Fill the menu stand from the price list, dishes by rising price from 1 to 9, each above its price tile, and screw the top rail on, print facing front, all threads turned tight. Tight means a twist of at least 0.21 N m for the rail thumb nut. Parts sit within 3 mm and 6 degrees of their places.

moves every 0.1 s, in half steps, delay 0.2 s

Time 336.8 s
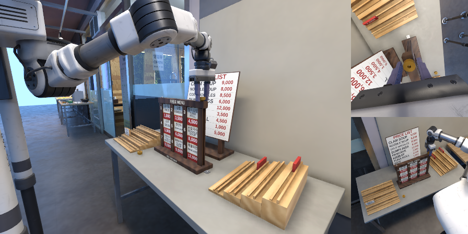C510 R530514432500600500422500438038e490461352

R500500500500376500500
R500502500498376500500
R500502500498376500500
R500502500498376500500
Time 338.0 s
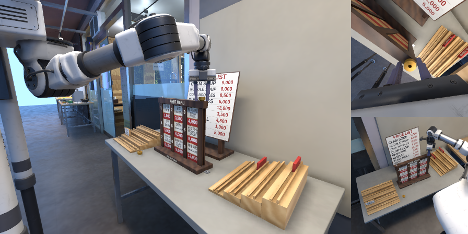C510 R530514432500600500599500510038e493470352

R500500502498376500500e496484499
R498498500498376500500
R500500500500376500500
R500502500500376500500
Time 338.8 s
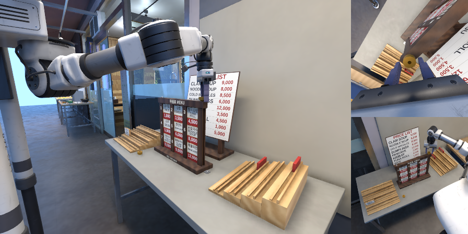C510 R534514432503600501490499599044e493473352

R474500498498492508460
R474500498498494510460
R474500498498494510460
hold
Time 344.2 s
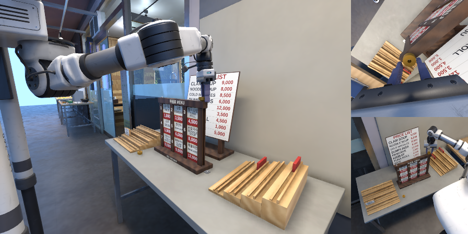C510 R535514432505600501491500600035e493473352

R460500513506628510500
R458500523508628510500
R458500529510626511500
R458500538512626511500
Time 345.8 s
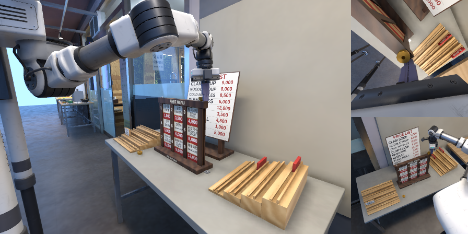C510 R533513426503600494599498513000e490464350

R500480500
R500494500
hold
hold
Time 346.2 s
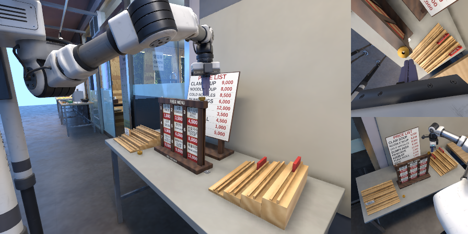C510 R533507426503600494599498512000e490461351

R500500502500488500540
R500500502500472500540
R499500506502444500540
R498500508502422500540
R498500510502404500534
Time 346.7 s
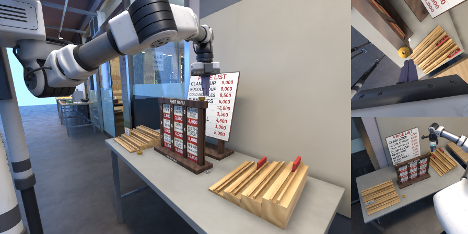C510 R533507426503600494598498517000e490462351

R498500510501396502500
R496498509501392502500
R496500509500390502500
R496500509500390502500
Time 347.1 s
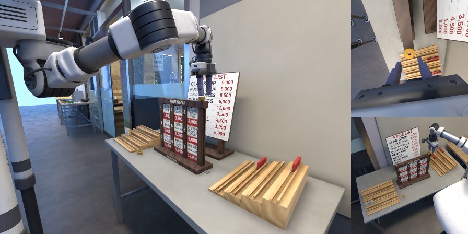C510 R533507427505600498575498567042e490465349

R496500509500390502500e501496504
R496500509500392502500e501492506
R494498507498392501500
R494500509498396501500
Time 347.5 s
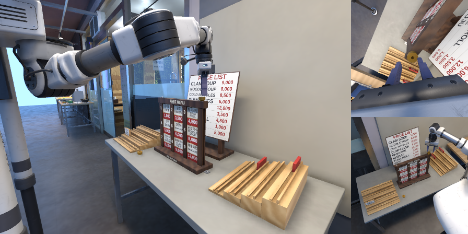C510 R532507430502600502499498600042e491468350

R496500507496406501500
R497500503498430500500
R497498503498454500500
R500500500500478500500
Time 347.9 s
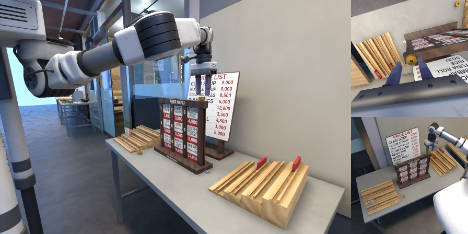C510 R531507431499600502434498575042e492469352

hold
hold
hold
hold
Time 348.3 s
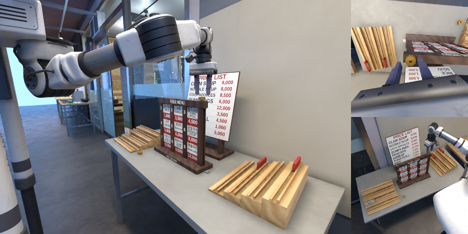C510 R531507431499600501420498559042e493470353

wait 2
R498510501498500500500
R497520503
R497526503499500498500
R497524503499500498500
R498516501
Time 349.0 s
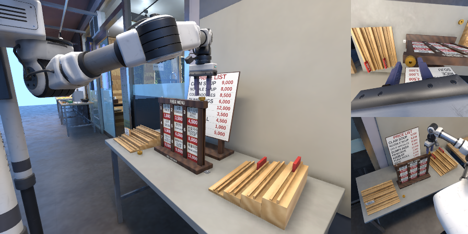C510 R531508431499600501420499560042e493471353

hold
hold
hold
hold
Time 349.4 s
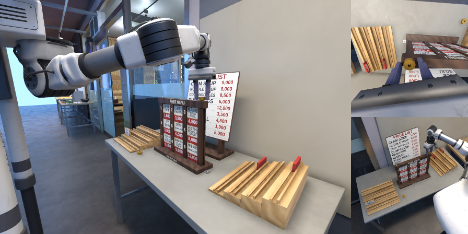C510 R530512432500600500420500560042e493472352

R500500500500500500460
R500500500500500500460
R500500500500500500460
R500500500500500500465
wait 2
R500500500500508500500
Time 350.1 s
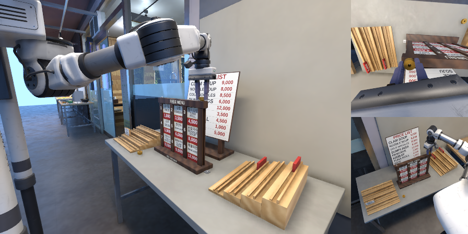C510 R530512432500600500420500560027e493472352

R500500500500546500500
R500500500500588500500
R500500500502614500500
R500500500502620500500
R500500500502620500500
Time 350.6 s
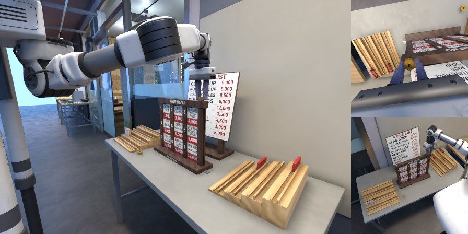C510 R530512432500600499441501580027e493471352

R500500500502620500500
R500500500502622500500
R500500498502622500500
R500500498502620499500
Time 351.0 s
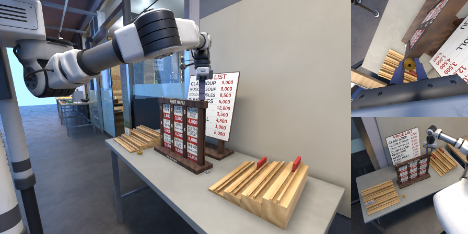C510 R530512432500600500519500598027e492467352

R500500498502620499500
R499500498502620499500
R499500498500622498500
R499500498500620500500
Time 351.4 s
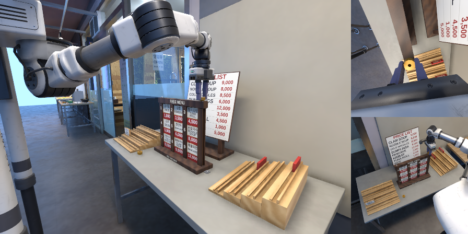C510 R530512432500600500580501561027e491463352

R499500498500620500500
R499500498500620500500e498496500
R499500498502614500500
R497500497502578500500
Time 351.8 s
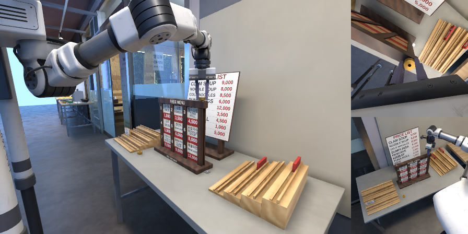C510 R530512432500600500596500472027e489458353

hold
R498500500500510500500
hold
hold
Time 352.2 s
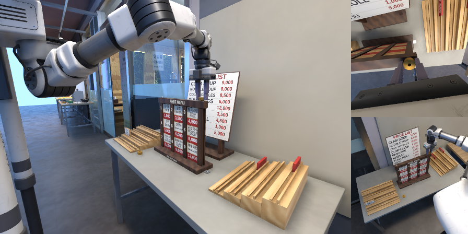C510 R530512432500600500569500427028e489458352

R498500500498504500520
hold
R500500500500502500500
hold
hold
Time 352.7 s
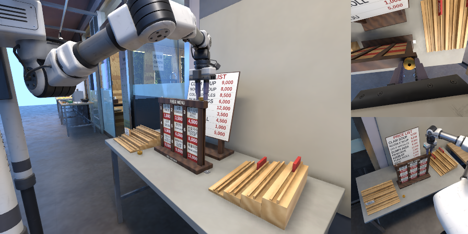C510 R530512432500600500568500427028e489458352

hold
hold
hold
R498484500
R496466501
